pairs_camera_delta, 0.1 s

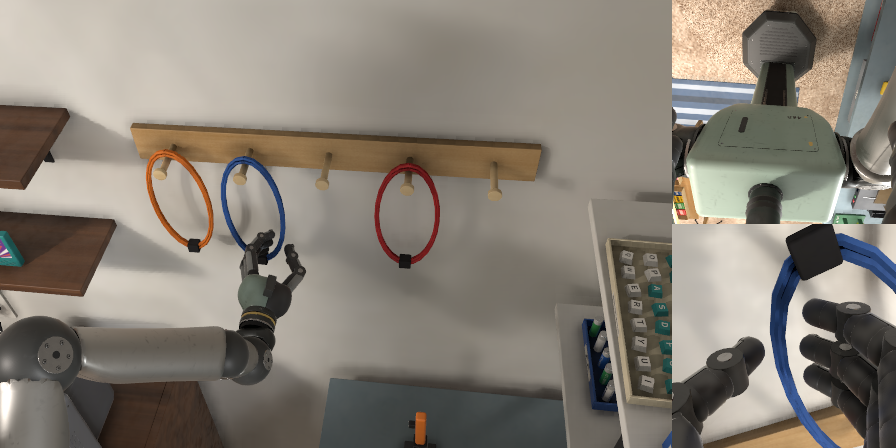R -107 45 1238, 14 -74 65, -95 -30 -13, 21, tips 0 -21 145, 23 20 147, 0 17 146, -23 19 146. L -528 108 726, 5 67 74, 99 7 -13, 126, tips 0 76 145, 23 -74 147, 0 -74 147, -23 -74 147. Camera 2263, -5 -67 -74

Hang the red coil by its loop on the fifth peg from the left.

R: position x=+9 y=+23 z=-24 rotation rx=-0.4 ry=+1.4 rz=-1.2 grip=+23 thumb thumb_x=+0 thumb_y=-12 thumb_z=+0 index index_x=+0 index_y=+12 index_z=+0 middle middle_x=+0 middle_y=+13 middle_z=+0 ring ring_x=+0 ring_y=+12 ring_z=+0 | L: position x=-1 y=+1 z=-1 rotation rx=+0.1 ry=+0.1 rz=-0.1
